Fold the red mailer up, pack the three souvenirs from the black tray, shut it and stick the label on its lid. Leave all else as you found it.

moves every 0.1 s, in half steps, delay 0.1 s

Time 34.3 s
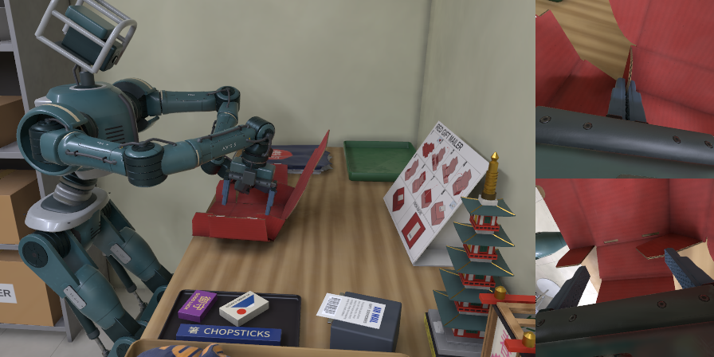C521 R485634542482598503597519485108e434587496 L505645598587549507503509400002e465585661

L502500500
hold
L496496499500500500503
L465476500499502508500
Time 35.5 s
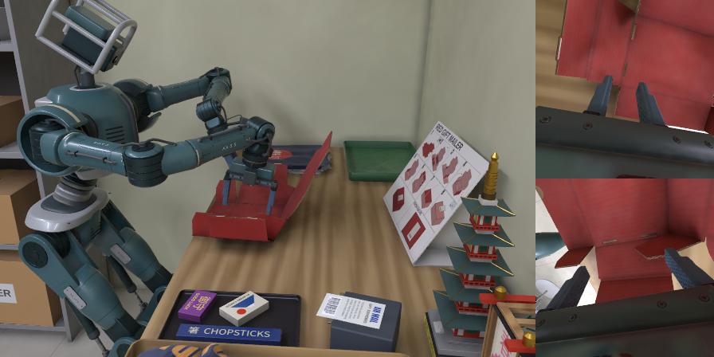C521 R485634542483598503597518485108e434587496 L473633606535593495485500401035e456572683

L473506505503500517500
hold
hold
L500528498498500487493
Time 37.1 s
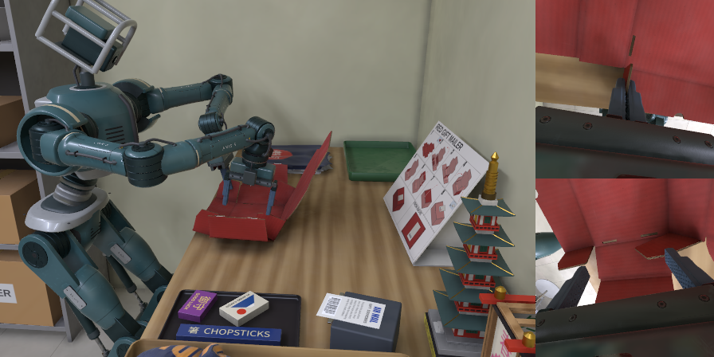C521 R485634542483598503597518485108e434587496 L469645606520598497483501401002e457578682

L523496494506498546500e513504474
L523498494506498546500
L523500494506498546500
L521502494506498546500
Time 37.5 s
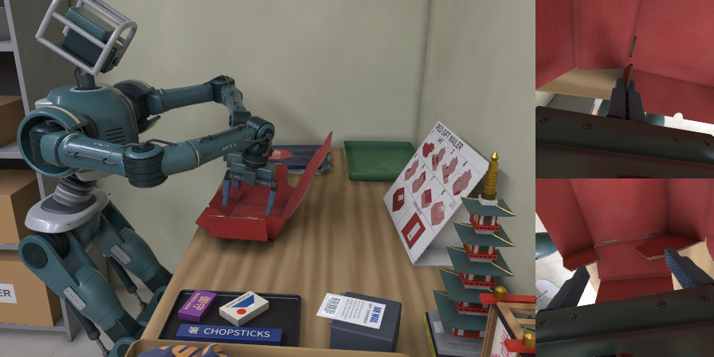C521 R485634542483598503597518485108e434588496 L474644605485599503483500401002e460578676

L521504494506498546500
L523506494506498546500
L523508494506500546500
L521510494508500546500
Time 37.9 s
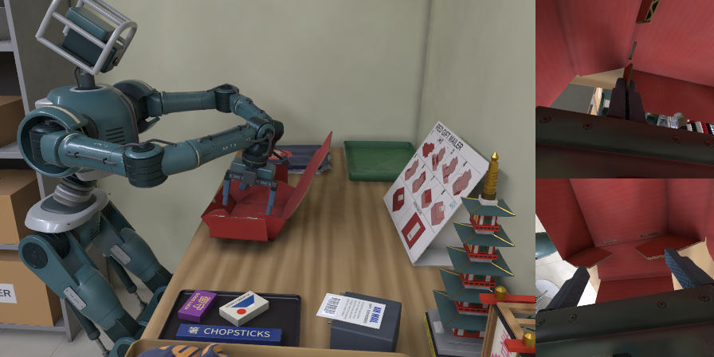C521 R485634542483598503597518485108e434587496 L479645605453588508483500401002e464583664

R496512501500500502500 L519510495507498542500
R496516501499500494500 L511508496503498527500
R494522501497500483500 L505502497
R492524501496500479500e479502468
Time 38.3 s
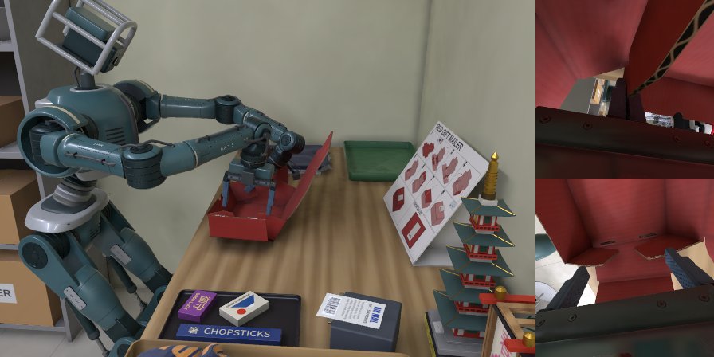C521 R485635542488599502598512484108e433588495 L482646604435575511483500401002e466590650

R492522501495500481500
R494516501498500489500
hold
hold
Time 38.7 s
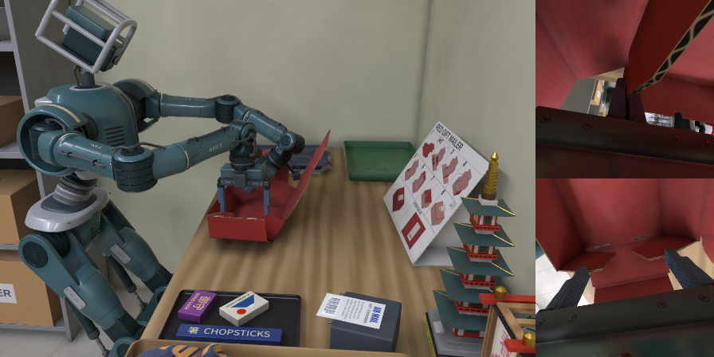C521 R484637542501600500599499484108e430588490 L482646604435575511483500401002e466590650

hold
L498500500501498506518
hold
hold
hold
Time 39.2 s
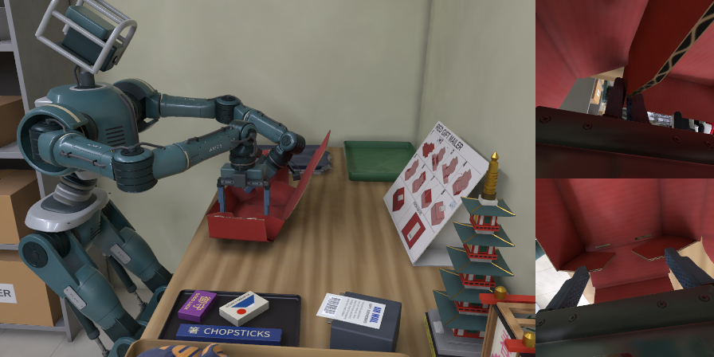C521 R484637542501600500599499484109e430588490 L482646604434574511484500401012e466590650

L502498500500500502504
L515474505494498491500
L529446509488496476503
L523436518478496462500
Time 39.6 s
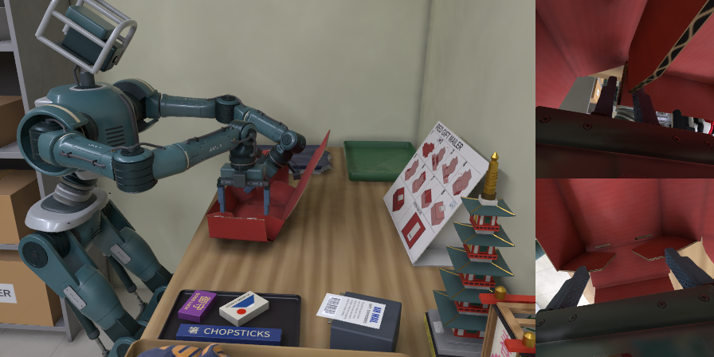C521 R484637542501600500599499484109e430588490 L483644604435576509484498401024e466589651

L510442526472496452500e472446623
L508448538468492450500e459452631
R498510500500500500488 L514454547466492451500
R498512500500500502500 L527472564468492462500
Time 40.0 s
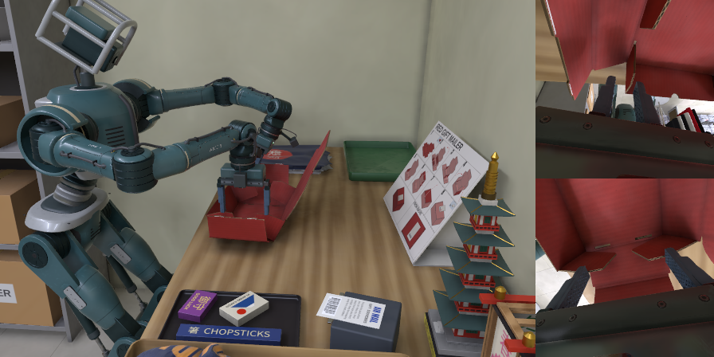C521 R484637542501600500599499484109e430588490 L487631610464593490485484402027e460578674

R496516499500500502476 L541490580468492474500
R498518500 L551502592467492480500
R498518500500500502481 L552506595469492482500
R498518500 L536504563480494488500
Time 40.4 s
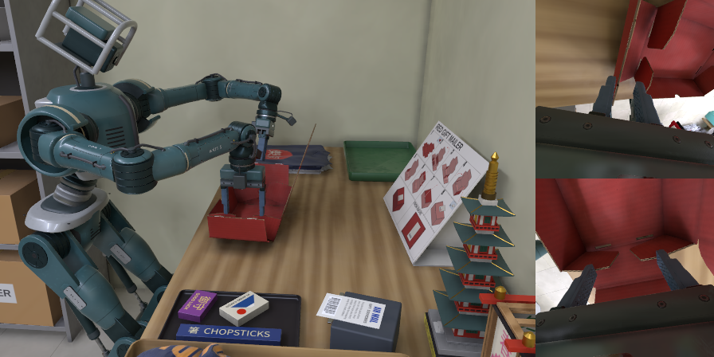C521 R484637542501600500599499484085e430588489 L494627626487593465485463408027e447580697

R500518500500500500484 L514502525
R500518500 L502500500
R500518500500500500488
R498520500500500500500
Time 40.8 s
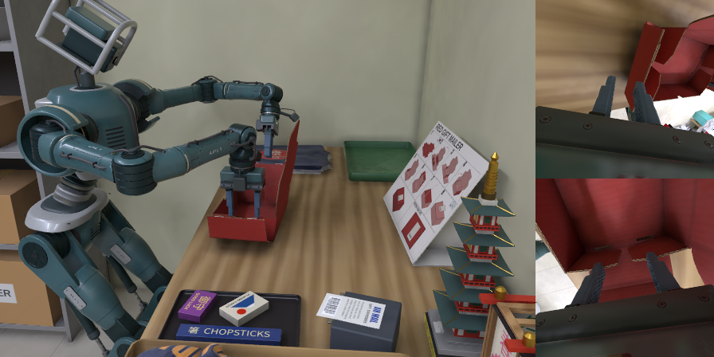C521 R484639542501600500599499484060e430589489 L499628634493590456486456411027e442583702

R498520500498500498492
R498524500499500496500
R500522500499500496500
R498522500
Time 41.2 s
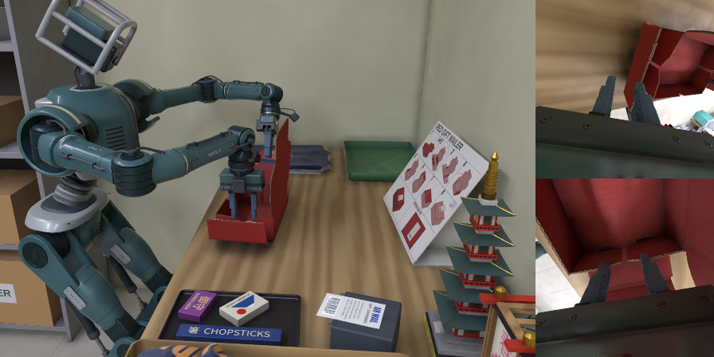C521 R484640542503600500599497484044e429590489 L499628634493590457486456411027e442583702

hold
hold
L508538499489502502500
L513572498479504502506e500526502
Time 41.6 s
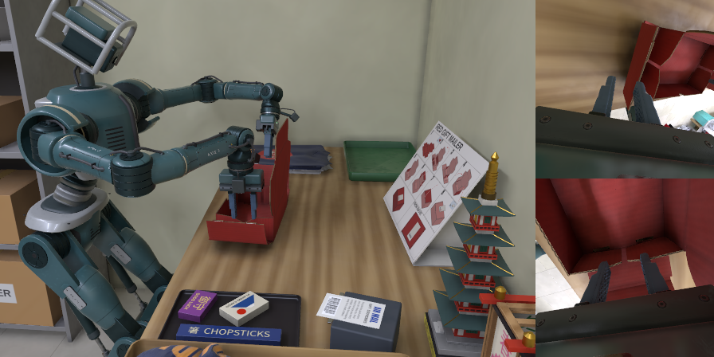C521 R483640542503600500599497484043e429590489 L499628634493590457486456411027e442583702

L509574485471504505500e498532502
L500552465466502506517
L493540448464500508500
L491528435464498506516
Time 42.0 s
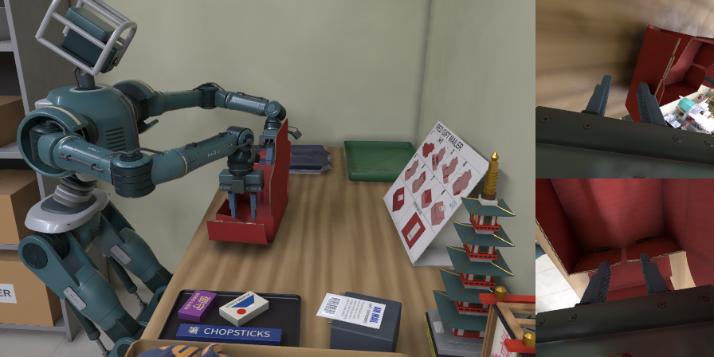C521 R483640542503600500599497484043e429590489 L500641630489579440486439422042e442590702

L488518429473500505500
L487506427481500503506
L486488429
R498522500 L489474437502500500500
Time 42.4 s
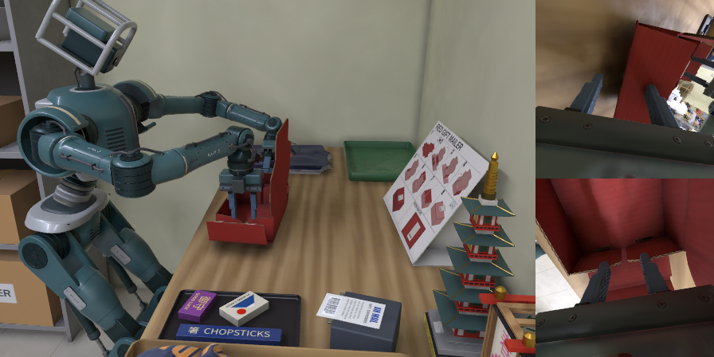C521 R484640542503600500599497484043e429590489 L497645616487564425488423437061e444596700

L489470437508502499500
L490474439513500498496e527468472
L495484446521498494500e528462470
L499492457528494489500
